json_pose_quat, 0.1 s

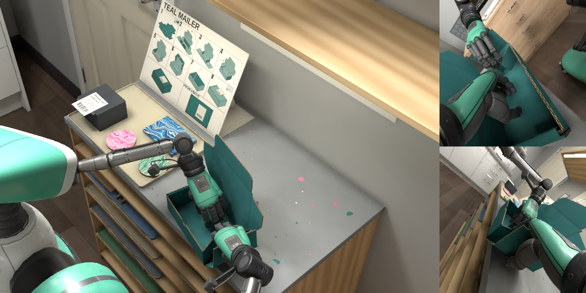R 475 -85 866, 24 30 -92, 19 92 35, 47, tips 16 18 124, 21 78 125, 5 83 125, -12 83 122, -27 86 110. L 522 51 838, 9 -3 -100, 20 98 -1, 36, tips 15 -21 124, 21 -72 125, 4 -72 125, -13 -73 121, -27 -75 109. Base. Camera -103 -717 2083, 47 53 -70, 75 -66 1
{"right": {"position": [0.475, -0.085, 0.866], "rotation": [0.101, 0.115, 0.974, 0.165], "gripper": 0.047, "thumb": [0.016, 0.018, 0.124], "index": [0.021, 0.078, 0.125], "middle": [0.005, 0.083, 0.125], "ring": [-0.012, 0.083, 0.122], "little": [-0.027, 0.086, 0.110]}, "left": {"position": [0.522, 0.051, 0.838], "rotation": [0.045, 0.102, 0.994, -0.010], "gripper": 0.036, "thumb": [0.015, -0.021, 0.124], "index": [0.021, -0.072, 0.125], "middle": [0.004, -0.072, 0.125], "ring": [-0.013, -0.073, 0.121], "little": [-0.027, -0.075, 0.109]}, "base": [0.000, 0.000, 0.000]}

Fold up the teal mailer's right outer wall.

{"right": {"position": [0.479, -0.079, 0.875], "rotation": [0.127, 0.124, 0.967, 0.184], "gripper": 0.055, "thumb": [0.015, 0.009, 0.125], "index": [0.021, 0.086, 0.126], "middle": [0.004, 0.089, 0.126], "ring": [-0.012, 0.087, 0.122], "little": [-0.028, 0.089, 0.109]}, "left": {"position": [0.521, 0.053, 0.827], "rotation": [0.041, 0.103, 0.994, -0.009], "gripper": 0.039, "index": [0.022, -0.077, 0.126], "ring": [-0.013, -0.072, 0.121]}}
